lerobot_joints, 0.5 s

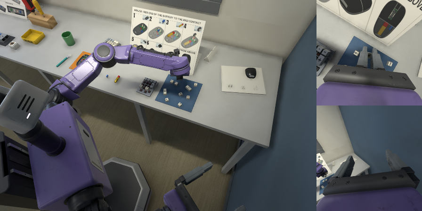R joints 0 77 -118 136 48 87 6, 411 -367 442, 100 3 -7, 3 -100 6, 94. L joints 105 22 68 66 46 105 69, 670 225 69, 26 43 -86, 86 -51 0, 15. Torso joints 614. Camera 281 -379 915, 19 49 -85, 88 -47 -6
{"right_j1.pos": 0.0, "right_j2.pos": 76.7, "right_j3.pos": -118.0, "right_j4.pos": 135.9, "right_j5.pos": 47.6, "right_j6.pos": 87.0, "right_j7.pos": 6.1, "right_grip.pos": 100, "left_j1.pos": 104.8, "left_j2.pos": 21.5, "left_j3.pos": 68.0, "left_j4.pos": 65.6, "left_j5.pos": 46.3, "left_j6.pos": 105.1, "left_j7.pos": 69.4, "left_grip.pos": 16, "t1.pos": 613.9}

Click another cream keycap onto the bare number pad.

{"right_j1.pos": 0.1, "right_j2.pos": 76.8, "right_j3.pos": -118.0, "right_j4.pos": 135.8, "right_j5.pos": 47.6, "right_j6.pos": 87.1, "right_j7.pos": 6.1, "right_grip.pos": 100, "left_j1.pos": 110.8, "left_j2.pos": 58.8, "left_j3.pos": 72.1, "left_j4.pos": 111.0, "left_j5.pos": 51.1, "left_j6.pos": 81.8, "left_j7.pos": 35.5, "left_grip.pos": 10, "t1.pos": 613.4}
